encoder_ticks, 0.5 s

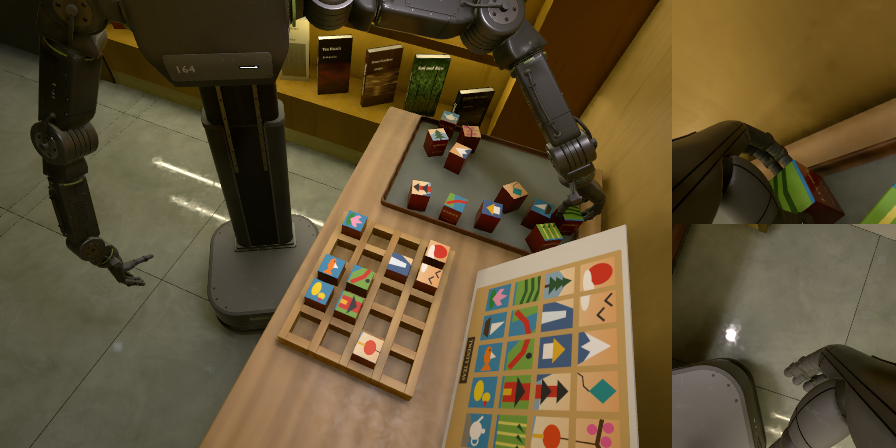R joints 5 33 -58 29 106 -33 12, 180 -331 549, -40 68 -61, 43 -45 -78, 81, tips 13 -10 103, 18 89 104, 3 90 105, -11 90 102, -24 88 86. L joints 54 85 -89 62 61 -44 84, 352 749 916, 0 0 -100, -14 -99 0, 42, tips 13 -11 105, 20 -65 106, 6 -66 106, -8 -34 56, -18 -33 50. Torso joints 814. Base. Camera 818 113 1608, -58 11 -81, 13 99 4
2107,2418,1392,2383,3259,1673,2183,81,13,-10,103,18,89,104,3,90,105,-11,90,102,-24,88,86,2660,3017,1036,2755,2738,1551,3000,42,13,-11,105,20,-65,106,6,-66,106,-8,-34,56,-18,-33,50,814,0,0,2048

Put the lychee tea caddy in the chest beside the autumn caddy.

2106,2418,1392,2383,3259,1673,2182,81,13,-10,103,18,89,104,3,90,105,-11,90,102,-24,88,86,2711,3090,1097,2838,2735,1455,2943,24,14,-30,101,20,-55,104,5,-55,103,-8,-34,51,-18,-33,47,814,0,0,2048
